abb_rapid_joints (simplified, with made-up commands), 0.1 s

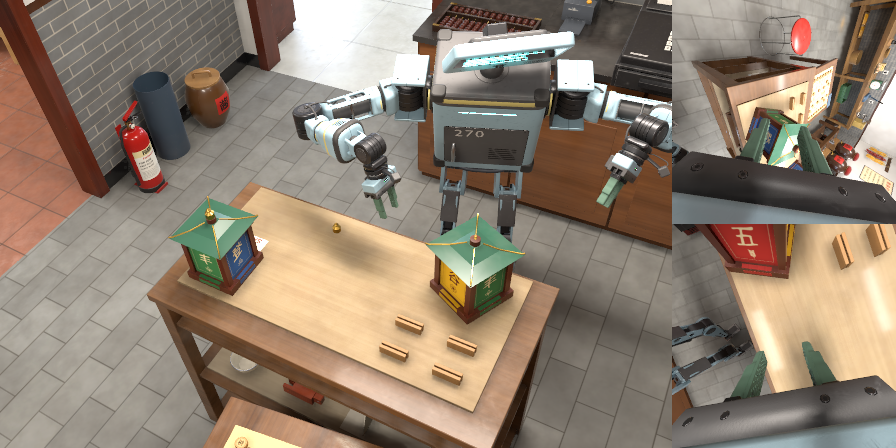R joints 101 67 -68 123 -87 84 -9, 437 -265 208, 18 25 -95, 90 -44 6, 50. L joints 104 78 -56 119 -83 70 98, 482 316 346, 57 -42 -71, 57 -41 71, 40. Torso joints 452. Base. Camera 1816 -20 1609, -67 -20 -72, -20 98 -9
T_ROB_R: MoveAbsJ [100.9,66.8,-68.3,122.6,-87.2,84.5,-8.8], v10, fine, tool0;
T_ROB_R: g_MoveTo 49.9;
T_ROB_L: MoveAbsJ [104.0,78.1,-55.6,119.5,-82.8,69.9,97.8], v10, fine, tool0;
T_ROB_L: g_MoveTo 39.8;
Set_torso [452.1];
Set_base [0.0,0.0,0.0];

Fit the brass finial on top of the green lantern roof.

T_ROB_R: MoveAbsJ [98.0,73.4,-68.7,122.9,-86.6,85.7,-18.7], v400, fine, tool0;
T_ROB_L: MoveAbsJ [104.0,78.0,-55.6,119.5,-82.9,70.0,97.8], v10, fine, tool0;
